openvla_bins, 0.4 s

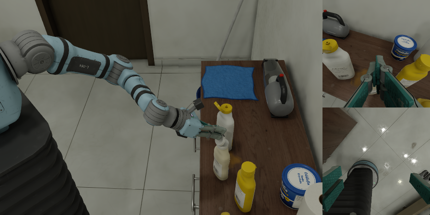R -321 477 542, 8 72 69, -77 48 -42, 120. L 182 79 1046, 85 28 45, 22 58 -78, 0. Camera 1017, -8 -72 -69

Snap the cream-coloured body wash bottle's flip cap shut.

128 128 128 128 128 128 255 140 132 138 128 128 128 0
